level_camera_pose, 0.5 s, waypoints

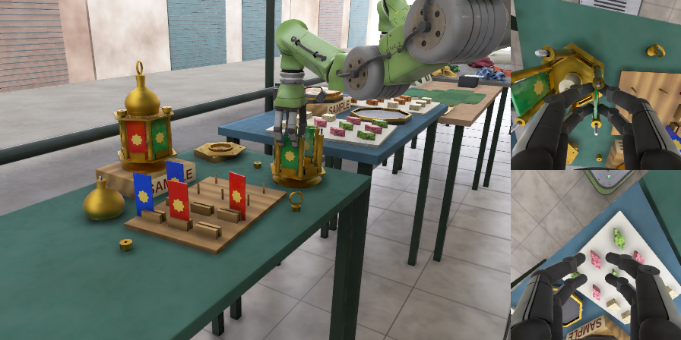R 410 220 1345, 0 100 0, -95 0 -30, 28, tips 19 -22 146, 18 22 146, -18 22 146, -18 -22 146. L 91 299 1052, 0 100 0, -45 0 -89, 3, tips 19 10 146, 18 -9 147, -18 -9 147, -18 9 147. Base. Camera 422, 0 34 94, 100 0 0
R602555586500600500405500470028t500500500i500500500m500500500r500500500 L523575513500600500455500411003t500500500i500500500m500500500r500500500 B500500500

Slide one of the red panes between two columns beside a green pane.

R602555586500600501405500470029t499500500m500501500 L523569513500600500455500411024t500511501i500488500m500489500r500511500 B500501500
